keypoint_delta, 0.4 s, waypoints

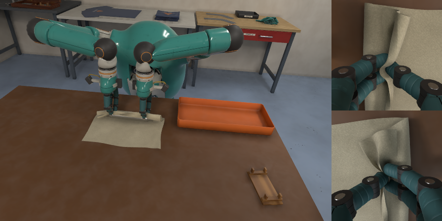R -180 484 710, -1 100 2, 10 -2 99, 0, tips 0 -7 147, 12 4 148, -12 4 147. L -54 486 697, -1 100 1, -11 1 -99, 0, tips 0 6 147, 12 -3 147, -12 -3 148. Base. Camera 533, 3 56 83, 100 -5 0

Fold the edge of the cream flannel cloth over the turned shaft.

R498492494498499475502501509t500489499i500513499m500513499 L498492494498499474502501510t500512499i500486499m500486498 B500501500
